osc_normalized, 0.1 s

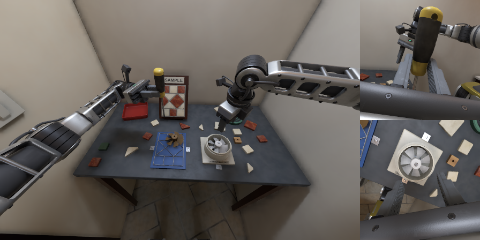R 427 -175 198, 14 -5 -99, 62 -78 13, 56. L 498 74 292, -39 -89 22, -92 40 0, 27. Base. Head 0 45. Camera 121 0 525, 71 0 -71, 0 -100 0

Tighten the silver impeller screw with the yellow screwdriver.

[0.007, -0.009, 0.065, 0.020, 0.062, 0.194, -0.02, 0.000, 0.000, 0.000, 0.000, 0.000, 0.000, 1.00, 0.000, 0.000, 0.000, 0.000, 0.000]
